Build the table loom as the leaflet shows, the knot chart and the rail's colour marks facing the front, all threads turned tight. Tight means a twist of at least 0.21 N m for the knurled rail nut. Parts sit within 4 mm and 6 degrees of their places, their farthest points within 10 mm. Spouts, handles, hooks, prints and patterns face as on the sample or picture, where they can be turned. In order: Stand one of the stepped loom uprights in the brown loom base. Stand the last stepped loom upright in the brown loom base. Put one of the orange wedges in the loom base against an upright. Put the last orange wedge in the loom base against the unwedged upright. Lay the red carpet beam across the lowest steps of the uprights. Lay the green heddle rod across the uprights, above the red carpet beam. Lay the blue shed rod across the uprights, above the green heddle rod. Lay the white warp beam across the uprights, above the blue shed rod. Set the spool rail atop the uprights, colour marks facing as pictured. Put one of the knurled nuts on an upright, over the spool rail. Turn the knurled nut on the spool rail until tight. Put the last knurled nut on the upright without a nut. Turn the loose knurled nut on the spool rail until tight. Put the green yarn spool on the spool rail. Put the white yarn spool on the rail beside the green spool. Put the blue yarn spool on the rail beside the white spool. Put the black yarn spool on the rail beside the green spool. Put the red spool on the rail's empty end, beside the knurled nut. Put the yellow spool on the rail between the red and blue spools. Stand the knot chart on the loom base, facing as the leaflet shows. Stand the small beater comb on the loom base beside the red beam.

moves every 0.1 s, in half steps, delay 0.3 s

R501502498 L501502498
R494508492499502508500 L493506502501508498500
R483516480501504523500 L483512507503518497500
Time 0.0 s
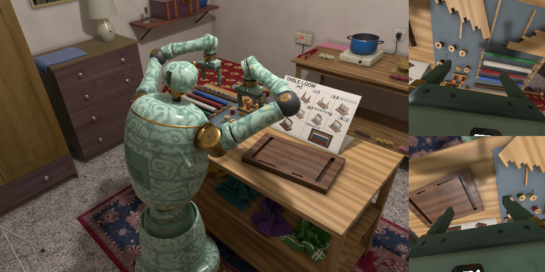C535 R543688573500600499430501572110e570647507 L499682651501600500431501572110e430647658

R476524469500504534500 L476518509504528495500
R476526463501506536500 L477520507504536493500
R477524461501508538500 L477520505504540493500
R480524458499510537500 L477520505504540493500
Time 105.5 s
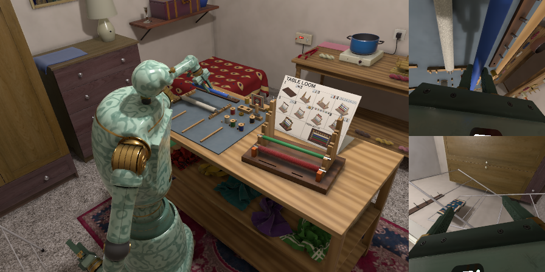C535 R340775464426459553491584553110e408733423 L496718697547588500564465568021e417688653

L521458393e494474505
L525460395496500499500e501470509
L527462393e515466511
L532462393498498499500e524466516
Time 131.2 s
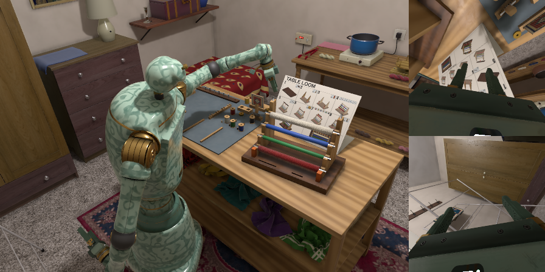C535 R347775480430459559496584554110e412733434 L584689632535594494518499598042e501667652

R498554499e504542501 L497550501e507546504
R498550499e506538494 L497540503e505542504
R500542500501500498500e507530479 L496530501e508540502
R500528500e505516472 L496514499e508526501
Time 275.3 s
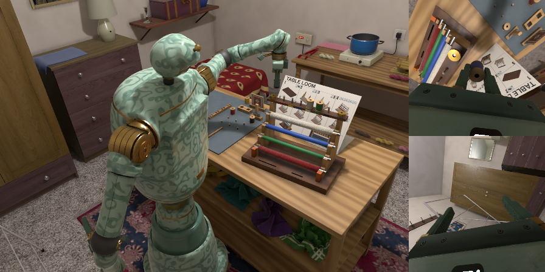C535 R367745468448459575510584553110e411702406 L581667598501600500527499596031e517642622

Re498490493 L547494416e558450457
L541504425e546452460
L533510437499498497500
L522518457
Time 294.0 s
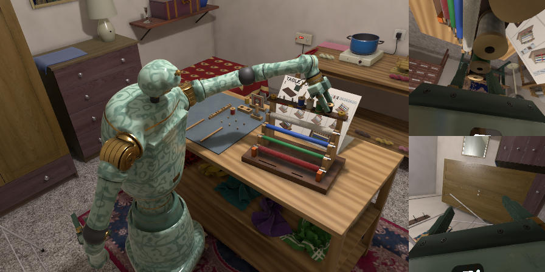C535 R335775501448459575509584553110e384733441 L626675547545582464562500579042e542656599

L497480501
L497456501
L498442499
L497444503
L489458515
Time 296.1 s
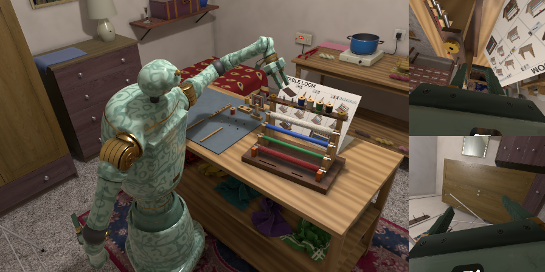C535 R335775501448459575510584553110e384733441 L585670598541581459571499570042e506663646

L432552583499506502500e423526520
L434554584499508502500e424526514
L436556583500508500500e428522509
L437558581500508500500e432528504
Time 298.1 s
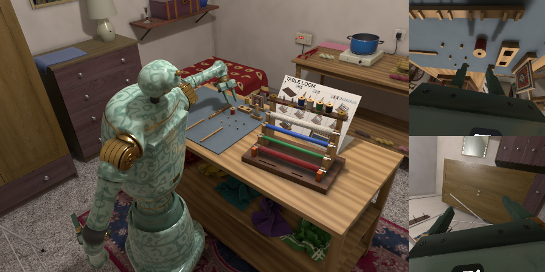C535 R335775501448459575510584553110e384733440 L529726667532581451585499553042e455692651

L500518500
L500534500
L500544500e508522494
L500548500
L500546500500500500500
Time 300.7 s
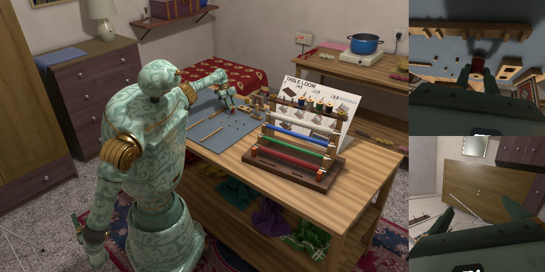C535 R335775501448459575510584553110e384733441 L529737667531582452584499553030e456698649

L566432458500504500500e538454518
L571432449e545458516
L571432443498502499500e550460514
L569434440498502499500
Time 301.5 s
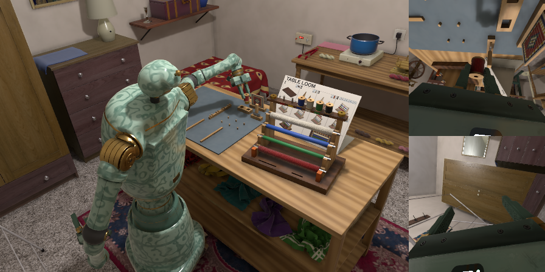C535 R335775501448459575509584553110e384733441 L550710652530582451586500551030e469684654

L554438423499502497500e563472493
L553436420501504498500e564470489
L549440417e567468486
L545440416
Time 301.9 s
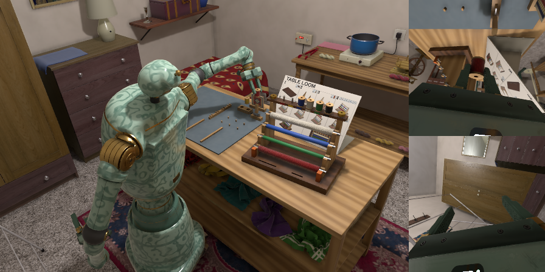C535 R335775501448459575510584553110e384733441 L563696638529582450587500550030e480676655

L540442412498502499500
L537442411
L533444408
L528446404500502500500
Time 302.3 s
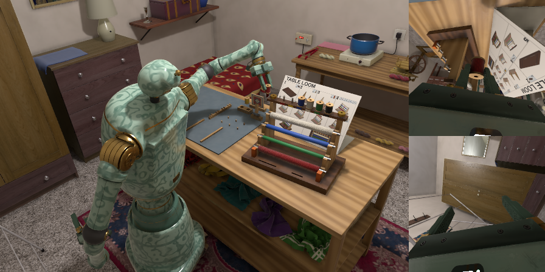C535 R335775501448459575509584553110e384733441 L574683621528582450587499549030e493670652

L523450400
L519454401499504497500
L512466409
L507478425
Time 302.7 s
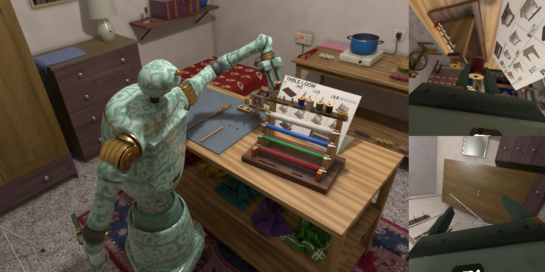C535 R335775501448459575510584553110e384733441 L581670602527582449588500547030e506663646

L502496448500500500500
L500510468
L500512487
hold
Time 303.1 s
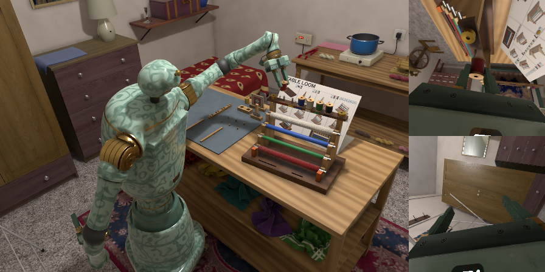C535 R335775501448459575509584553110e384733441 L584663585527582449589499546030e516658639

hold
L499514502
L499526502
L500530500502502501500
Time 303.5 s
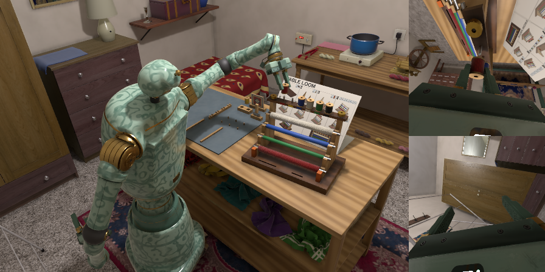C535 R335775501448459575510584553110e384733441 L584663579527582449589499546030e517658638

L500526500
L500524500
L500524500
L499524502
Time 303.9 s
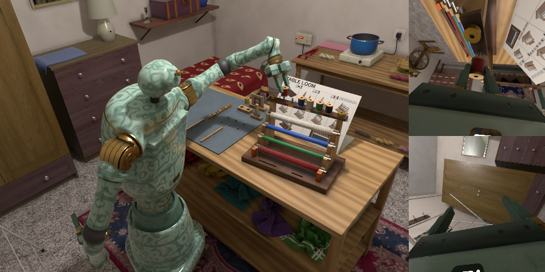C535 R335775501448459575510584553110e384733441 L584667579527582449589499545030e516659639

L498524499
L498522499
L498518499
hold
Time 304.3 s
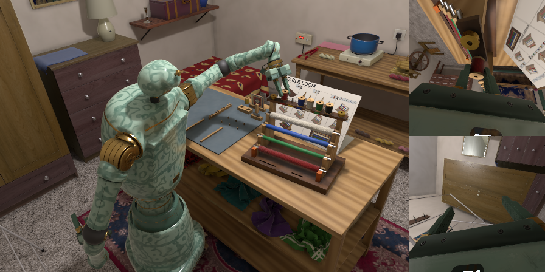C535 R335775501448459575510584553110e384733441 L584672579527582449589499545030e515661640

hold
L500506500499500502500
hold
hold
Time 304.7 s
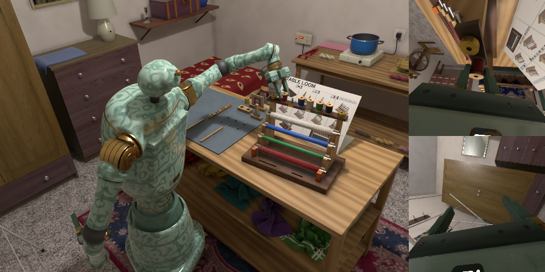C535 R335775501448459575510584553110e384733441 L584674579527582449589499545030e514662641

L500506500500500500512
hold
hold
hold
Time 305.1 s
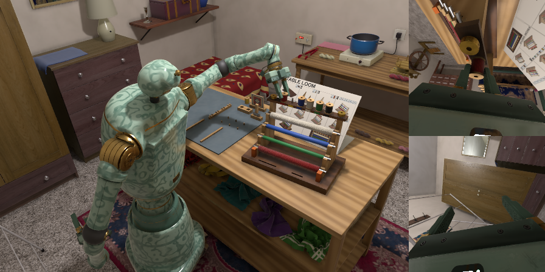C535 R335775501448459575510584553110e384733441 L584674579527582449589499545030e514662641

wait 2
L500480500
L500458500
L498446499
L497448501
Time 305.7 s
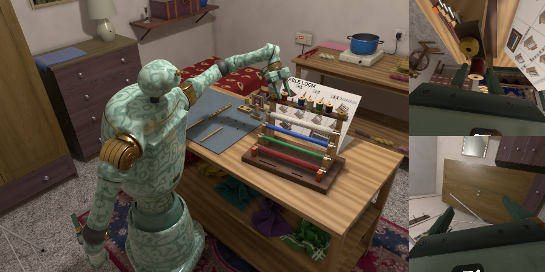C535 R335775501448459575510584553110e384733441 L584675579526582449589499545042e514662641

L496462513502498501500
L492480531502494501500
L488500559502484501500
L482516583503476503500
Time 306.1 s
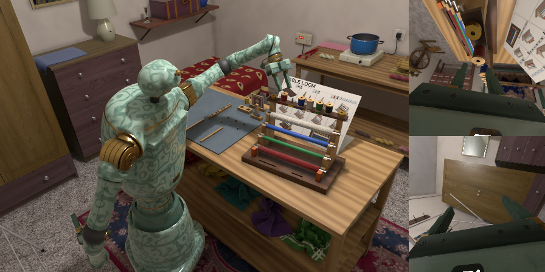C535 R335775501448459575510584553110e384733441 L584663579526582449589499545042e517659638

L479528598505470504500
L478536604505466504500
L475542605505466504500
L475544605505466504500e447528527
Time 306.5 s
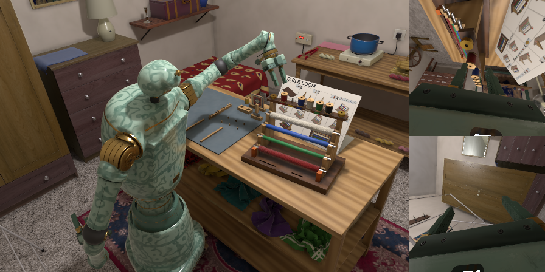C535 R335775501448459575510584553110e384733441 L581664593531583454583500556042e512660642

L477544606505466506500e453530523
L477546606505466506500e454526519
L478546604505466506500e455522517
L475550605505464506500e456520513
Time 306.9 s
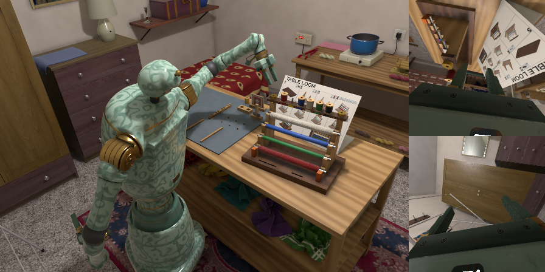C535 R335775501448459575509584553110e384733440 L576672615539585466566500575042e499666650

L476552603505464506500e458520512
L476552602505466506500e463518509
L476550602503466505500e468518502
L476552603502466507500e470516501
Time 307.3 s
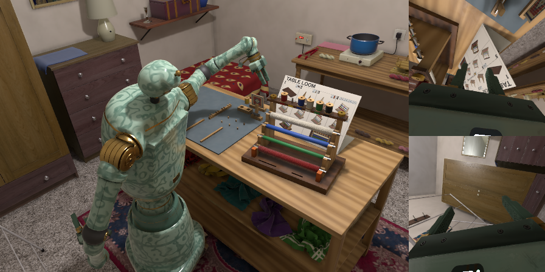C535 R335775501448459575510584553110e384733440 L572680634543587476548500588042e488672653

L474554601502466507500e477510501
L475556599502466507500e481512500
L475558599503464505500
L475560599503464505500
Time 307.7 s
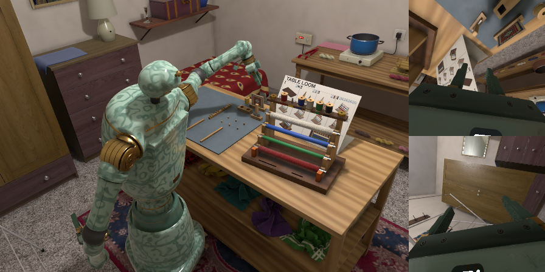C535 R335775501448459575509584553110e384733440 L567691655543590488525500597042e480677655

L476560597500466506500
L475562593500466506500e501506498
L477566587500466506500e509510497
L479568579501468504500
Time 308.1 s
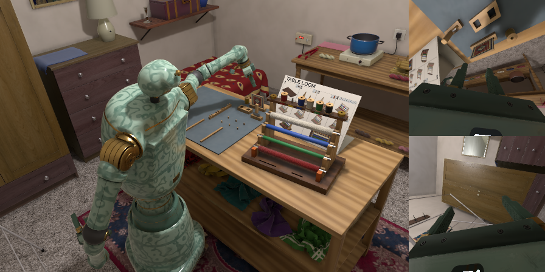C535 R335775501448459575509584553110e384733441 L561704679540592501497501600042e476680655

L484564564501472504500
L489558547501478503500
L496546526502486501500
L498534512
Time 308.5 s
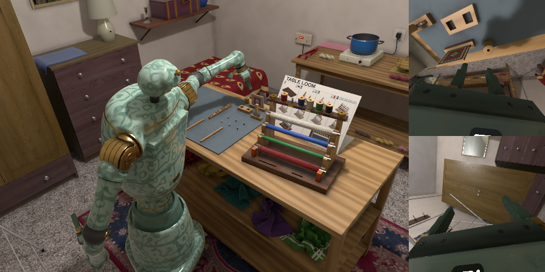C535 R335775501448459575510584553110e384733441 L556718696535593508474501597042e477682654

L499520504
L499508502500500500500
hold
hold
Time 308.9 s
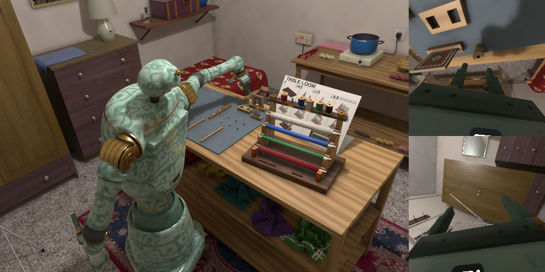C535 R335775501448459575510584553110e384733441 L555727701533594511466500594042e478683654

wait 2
L502518501
L502536501
L502548501e505514497
L500550500e505516497
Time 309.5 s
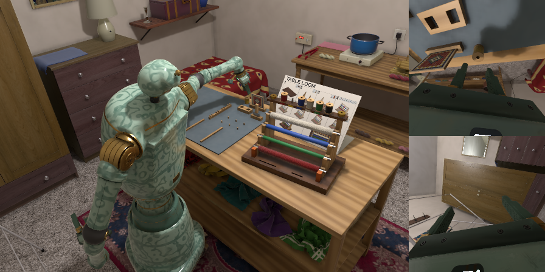C535 R335775501448459575510584553110e384733441 L555727701533594511466500594042e478683654

L500544500e503514497
L500538500
L497530501
L500522500
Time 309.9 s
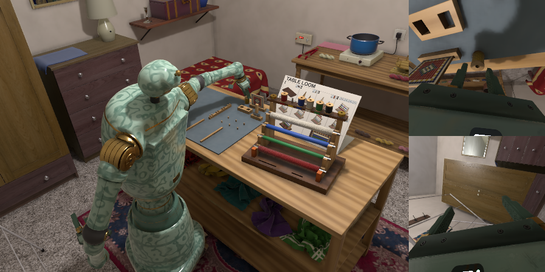C535 R335775501448459575510584553110e384733441 L555736701532594511466501594042e478686653

L500514500
hold
hold
L500502500500500500460
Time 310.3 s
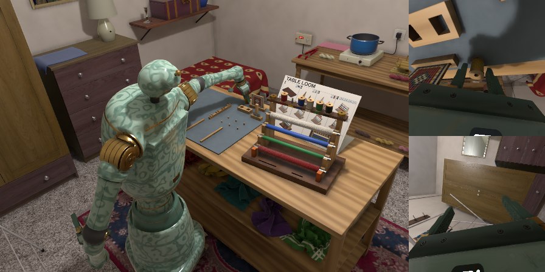C535 R335775501448459575510584553110e384733441 L555742701533594511466501594042e479688653

L500502500500500500460
L500502500500500500466
hold
hold
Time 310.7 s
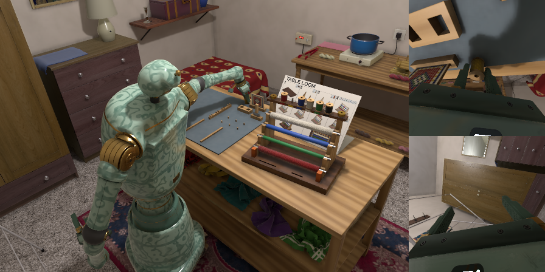C535 R335775501448459575510584553110e384733441 L555742701533594511466501594030e479688653

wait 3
L500482500
L500460500
L501440498500502500500
L504430495500504500500
L507420483500510500500e504472508
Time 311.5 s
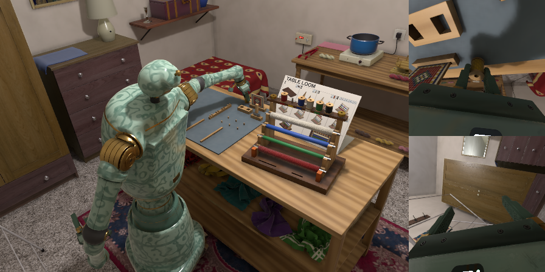C535 R335775501448459575509584553110e384733441 L555739701533594511466501594030e478688653

L508414473499516502500e507474504
L512412462499518502500e511474504
L515412452500518500500e513474504
L518414443500520500500
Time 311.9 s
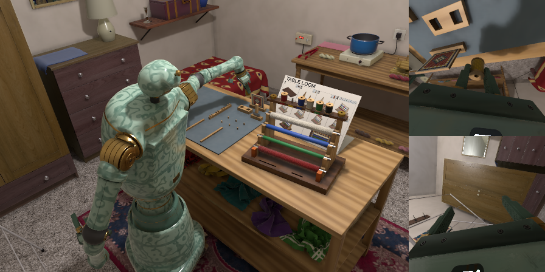C535 R335775501448459575509584553110e384733441 L556723699533594510471500596030e478683654

L520418435500522500500
L523422428498520499500
L522426423497520501500
L525432415499520502500
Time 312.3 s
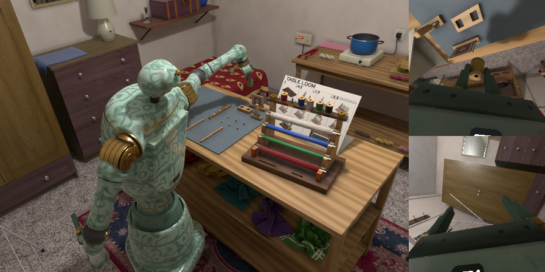C535 R335775501448459575510584553110e384733441 L559704689534594506484500599030e479679655

L526436412500522500500
L527442408498522499500e542476492
L527446408498520499500
L530450405500520500500
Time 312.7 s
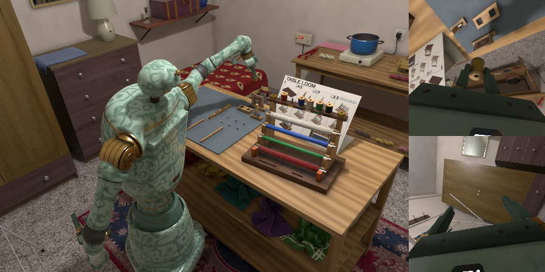C535 R335775501448459575509584553110e384733441 L563688673534594501498500600030e483673655

L529454402499520502500
L528458400497520501500
L529464400498520499500
L530468398500522500500
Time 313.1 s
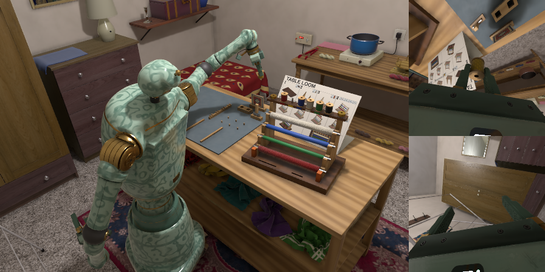C535 R335775501448459575510584553110e384733441 L569676653534594496513500599030e490668653

L529470396500522500500
L529474396500520500500
L529478396498520499500
L531482395498520499500
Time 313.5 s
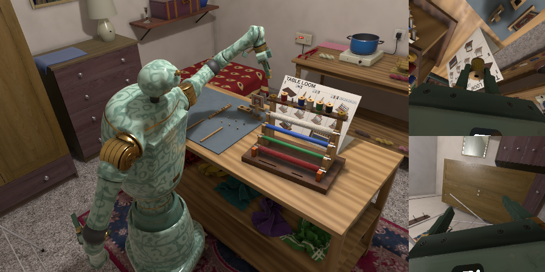C535 R335775501448459575510584553110e384733441 L575669635533594491526500597030e501663649

L531484395500520500500
L530488392500520500500e560476450
L529492394501520498500e554476448
L529496394499520497500e551478445
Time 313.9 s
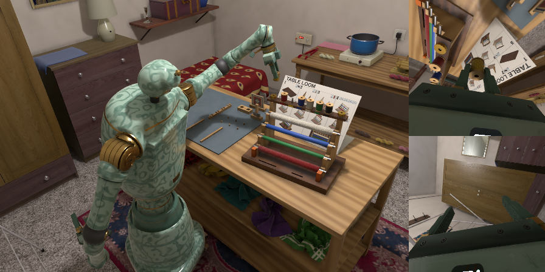C535 R335775501448459575510584553110e384733441 L582662610531594486542500591030e514660641

L529502396498520499500
L527508408498518499500
L520514424501514498500
L514518450501508498500
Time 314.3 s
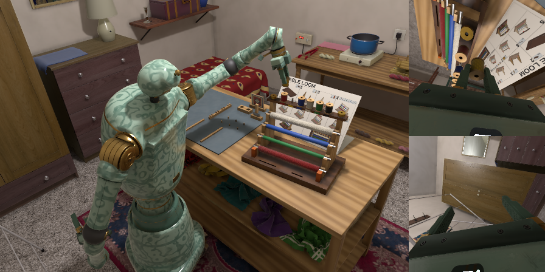C535 R335775501448459575509584553110e384733441 L588660588529594481554500584030e525657630

L507518471
L504512489498500499500
hold
L498504499
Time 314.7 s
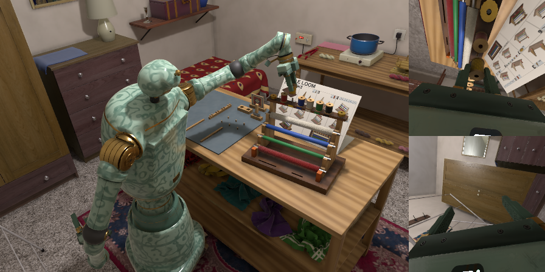C535 R335775501448459575510584553110e384733441 L592663574528594479561499579030e532656621

hold
hold
L499514502
L501524503
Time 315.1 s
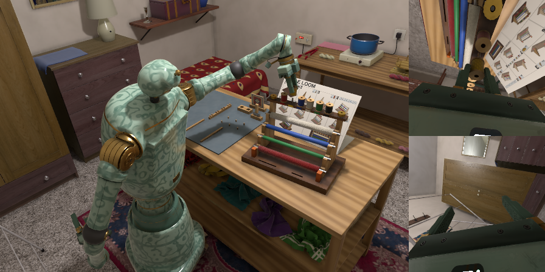C535 R335775501448459575510584553110e384733441 L593664573528594479561500579030e532657620

L501528503
L499526502
L497524501
L497524501
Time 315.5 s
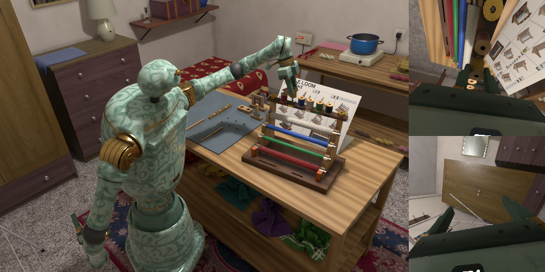C535 R335775501448459575510584553110e384733441 L593667573528594479561499579030e532658621

L500524500
L500524500
L498522499
L497518501
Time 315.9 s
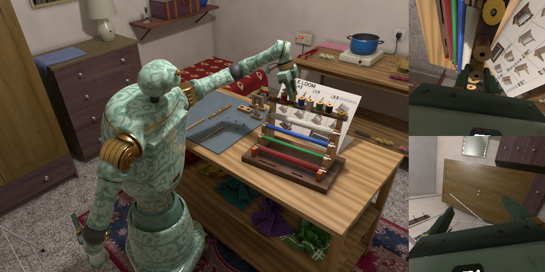C535 R335775501448459575510584553110e384733441 L593671573528594479561499579030e531661623

L499512502
L500506500
hold
hold
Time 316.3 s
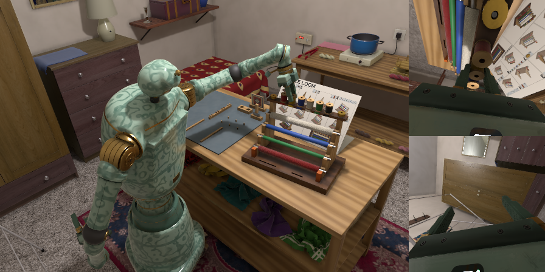C535 R335775501448459575510584553110e384733441 L593675573528594479561499579030e530663624

L500506500500502500512
hold
hold
hold
hold
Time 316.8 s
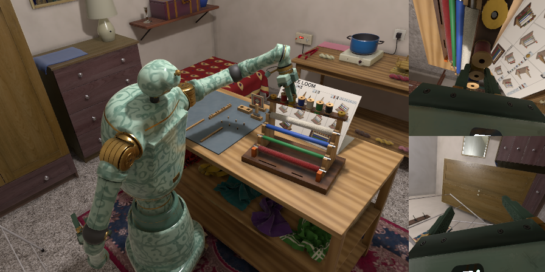C535 R335775501448459575510584553110e384733441 L593675573528594479562499579042e530663624

hold
L500480500
L498456499
L498444499
L499446504
L497462516
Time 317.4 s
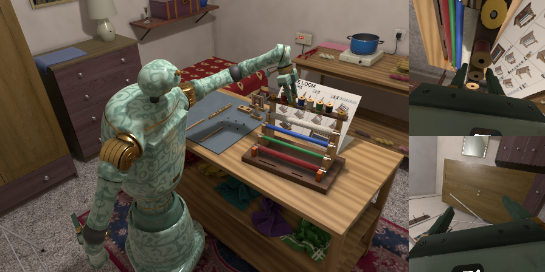C535 R335775501448459575509584553110e384733441 L593674573528594479562500579042e531662624

L494482534
L486502563
L481514586500502500500
L477528600
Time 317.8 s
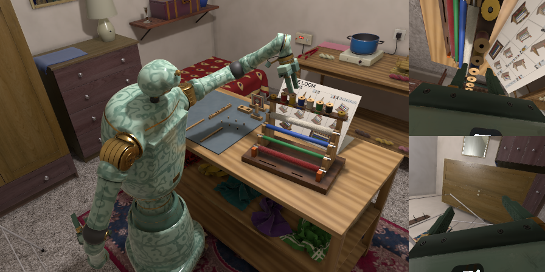C535 R335775501448459575509584553110e384733441 L592663574528594479562500578042e532657621

L476536603500504500494
L476540603
L476542603499502502500
L477544606499502502500
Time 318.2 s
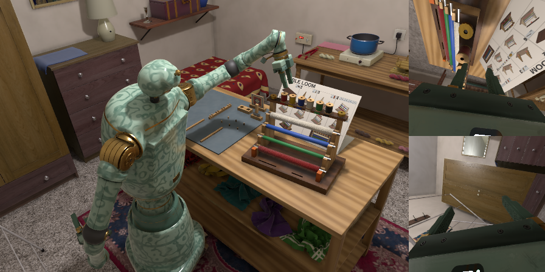C535 R335775501448459575510584553110e384733441 L589665590528594478563499578042e525659631

L478546604500504500500
L478548604
L476548602502502501500
L476550602502502501500
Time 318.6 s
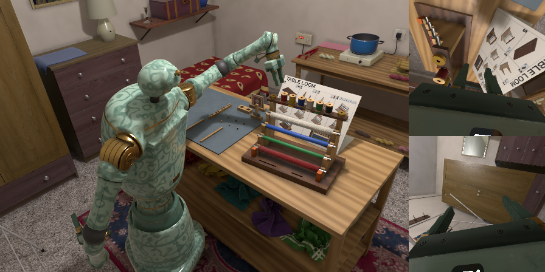C535 R335775501448459575510584553110e384733441 L584673612527594477564500577036e512662642

L476550602500504500500
L476552602
L477552600500502500500e478508510
L477554600502502501500
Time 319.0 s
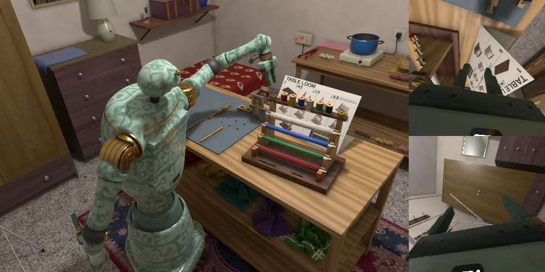C535 R335775501448459575510584553110e384733441 L579682633527594477566499575036e500663649

L477556598502504501500
L478556596
L479558594501502498500
L482558583
